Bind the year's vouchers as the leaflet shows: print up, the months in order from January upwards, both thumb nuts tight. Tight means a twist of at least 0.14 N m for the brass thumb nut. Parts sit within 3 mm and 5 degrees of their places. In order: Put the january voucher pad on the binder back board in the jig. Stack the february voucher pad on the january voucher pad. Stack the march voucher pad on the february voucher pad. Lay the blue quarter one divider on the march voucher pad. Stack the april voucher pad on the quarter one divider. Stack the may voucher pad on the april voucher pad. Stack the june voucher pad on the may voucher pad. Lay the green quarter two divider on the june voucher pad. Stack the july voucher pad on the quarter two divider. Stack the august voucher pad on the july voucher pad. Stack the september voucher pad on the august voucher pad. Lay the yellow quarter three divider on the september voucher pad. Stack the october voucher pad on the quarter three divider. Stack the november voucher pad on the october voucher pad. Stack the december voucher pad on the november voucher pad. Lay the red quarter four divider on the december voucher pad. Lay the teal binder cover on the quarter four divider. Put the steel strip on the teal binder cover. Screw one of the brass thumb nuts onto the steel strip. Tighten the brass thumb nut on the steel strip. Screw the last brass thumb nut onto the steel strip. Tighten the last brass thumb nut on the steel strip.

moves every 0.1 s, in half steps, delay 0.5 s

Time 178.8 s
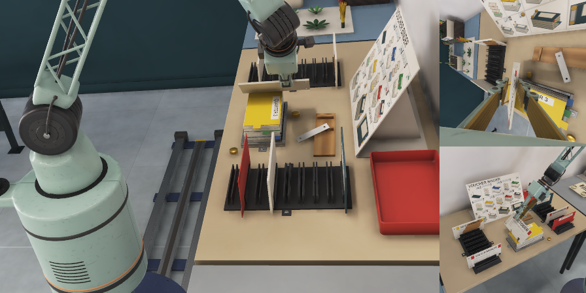C534 R522698620509577564489564424033e453533561

R502544521463500504500
R505540518463500504500
R509530511465500502500
R511522503465498502500
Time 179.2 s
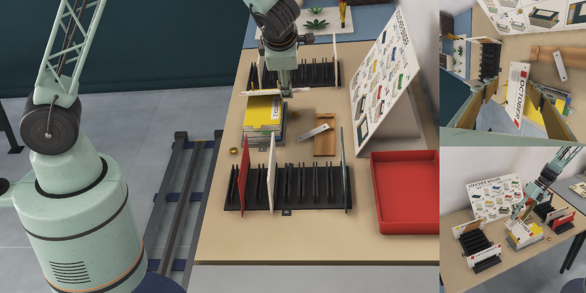C534 R522701622507583555488555417091e452533566

R516518498466498504500
R521520495463498504500
R522518494468498502500
R515510495477498501500
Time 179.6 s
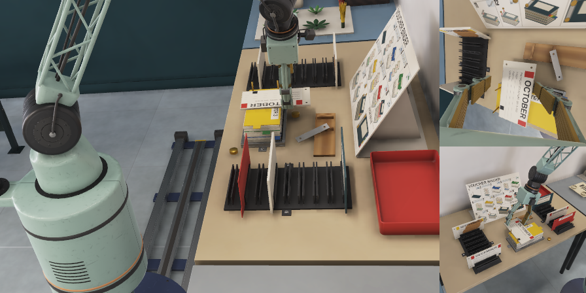C534 R523710626504594534487534407126e453535578

R508506494487500499500
R504502498493500499500
hold
hold
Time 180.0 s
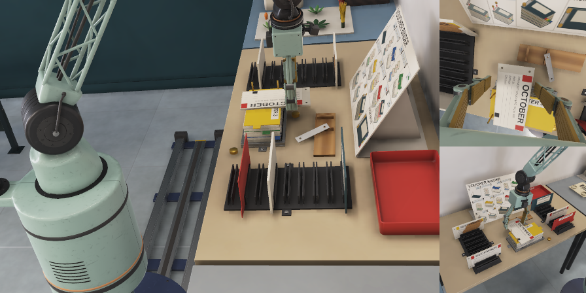C534 R526714626500599511488511401126e456539588

hold
hold
R500500500500500500466
hold
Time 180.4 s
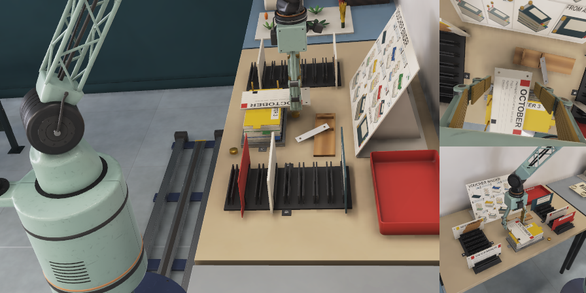C534 R529716625500600500488500401126e458542593

hold
hold
hold
hold
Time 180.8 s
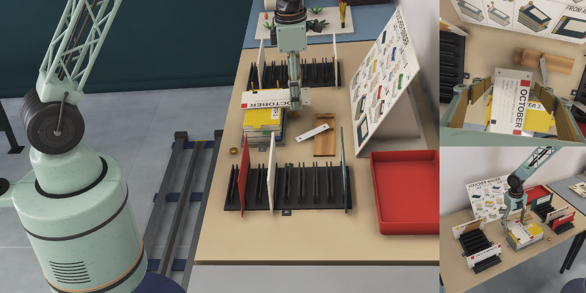C534 R529716625500600500488500401126e458542594

R499498499
R498484496500494500500
R497466492500488500500
R493448485501472501500
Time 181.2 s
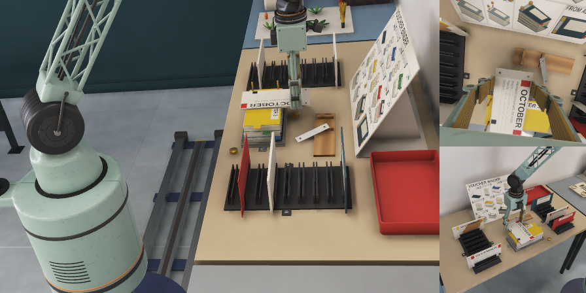C534 R529716625500600500488500401104e458542594

R485442481501454501500
R471458489500438500500
R460482504499428501500
R455500512497422500500
R452502515497422503500
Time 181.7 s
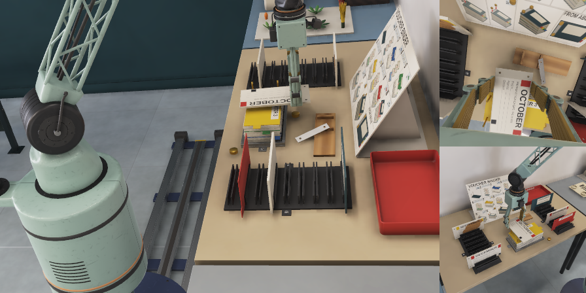C534 R528711624501600500495500400104e456540592

R452502515500424503500
R452502515500424503500
R454502514500426503500
R456502514500428503500
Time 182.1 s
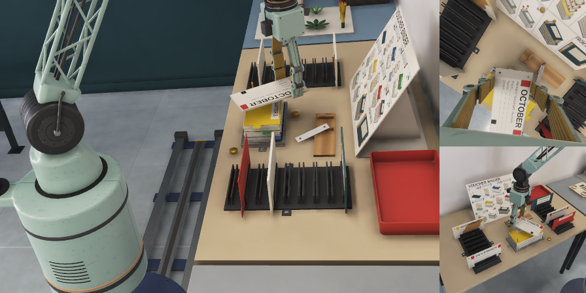C534 R522704623501600500540500409104e448534589

R466502512500442503500
R473500508500458503500
R483498506500472503500
R490500504500482503500
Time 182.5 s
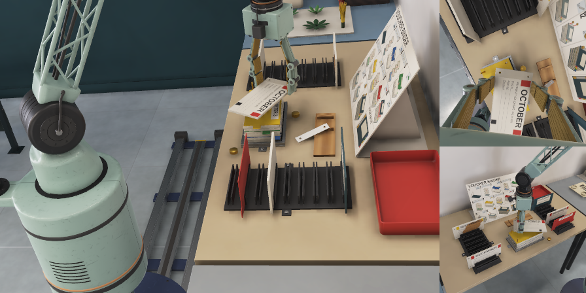C534 R512705626501600500583499444104e442532590

R496500502500490503500
hold
hold
hold
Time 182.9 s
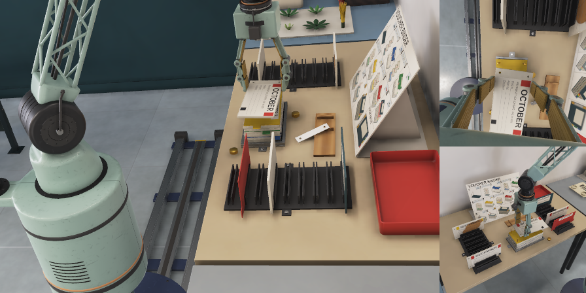C534 R505705628501600500598499480104e439530592

hold
R500500500499500499500
hold
hold
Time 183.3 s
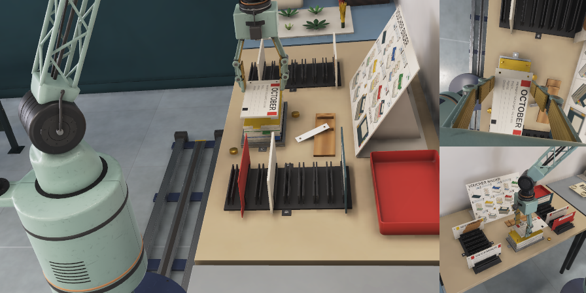C534 R505705628499600500599501486104e438530592

R502498516
R504498528500498500500
R505500535
R505502532500498500500
R503508520
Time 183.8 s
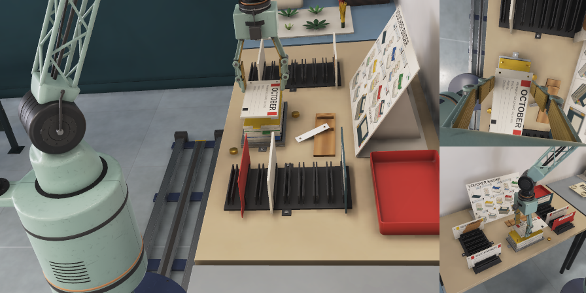C534 R505705628500600500599500486104e438530592

R502518507
R500526500
R499532499
R500534500
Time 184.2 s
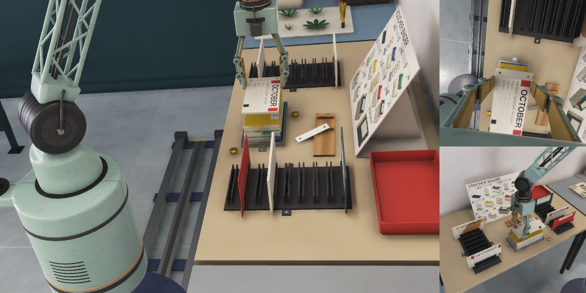C534 R505705634500600499599500487104e439531594

R500534500
R500522500
hold
hold
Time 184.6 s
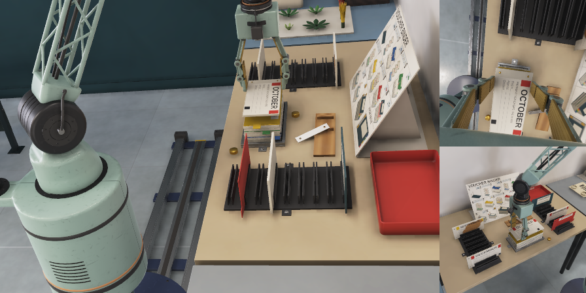C534 R506709635500600500599500487104e441533597

hold
R500478500500500500512
R500460500
R500464500
